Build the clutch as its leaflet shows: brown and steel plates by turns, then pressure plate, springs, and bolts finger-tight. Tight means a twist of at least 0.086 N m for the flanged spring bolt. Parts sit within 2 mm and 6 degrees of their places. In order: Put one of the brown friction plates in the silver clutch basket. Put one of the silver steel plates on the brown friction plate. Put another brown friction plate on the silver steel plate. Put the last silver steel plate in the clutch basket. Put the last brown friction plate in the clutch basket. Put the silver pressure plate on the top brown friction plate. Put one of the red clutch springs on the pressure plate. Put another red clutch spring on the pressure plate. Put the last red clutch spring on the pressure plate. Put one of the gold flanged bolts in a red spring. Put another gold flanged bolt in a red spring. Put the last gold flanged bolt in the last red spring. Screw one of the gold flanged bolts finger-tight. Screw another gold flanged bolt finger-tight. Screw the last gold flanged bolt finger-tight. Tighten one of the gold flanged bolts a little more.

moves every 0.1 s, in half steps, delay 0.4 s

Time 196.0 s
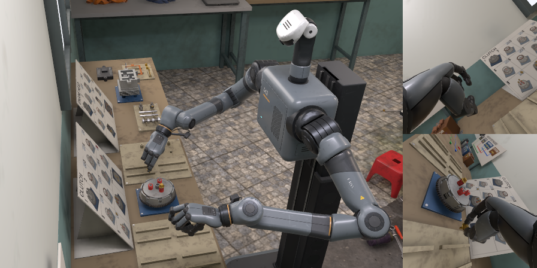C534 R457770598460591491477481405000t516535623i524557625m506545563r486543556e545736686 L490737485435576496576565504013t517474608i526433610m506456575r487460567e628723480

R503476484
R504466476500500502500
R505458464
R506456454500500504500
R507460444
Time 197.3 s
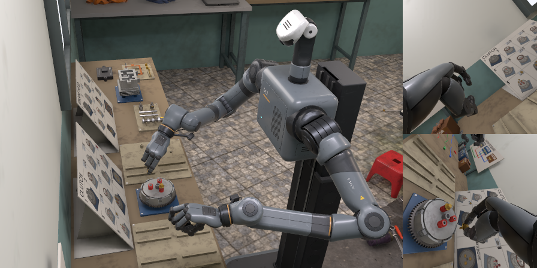C534 R460755575457590492477481405000t516535623i524557625m506545563r486543556e534741673 L490737485435576496576565504013t517474608i526433610m506456575r487460567e628723480

R503506494
R500502498
hold
R500500500
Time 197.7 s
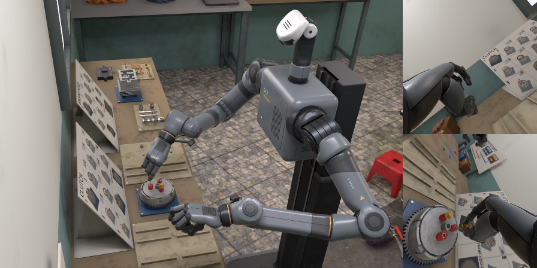C534 R461757569457590492477481405000t517535623i524557624m506545563r486543556e533743667 L490737485435576496576565504013t517474608i526433610m506456575r487460567e628723480

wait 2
R502504500
R504508502
R504508502
R502508500
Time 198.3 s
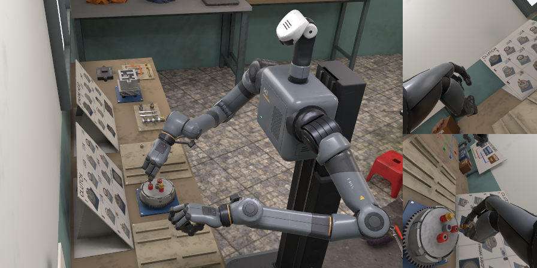C534 R461758569456590492477480405000t517535623i524557624m506545563r486543556e533743667 L490737485435576496576565504013t517474608i526433610m506456575r487460567e628723480

R500506500
R498504498
R496502498
R498504500
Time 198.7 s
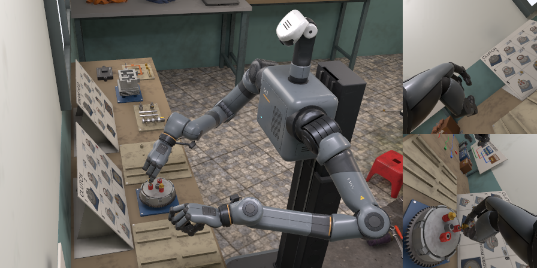C534 R461759569456590492477481405000t517535623i524557624m506545563r486543556e534743667 L490737485435576496576565504013t517474608i526433610m506456575r487460567e628723480

R500506500
R502506500
R502508500
R500510500
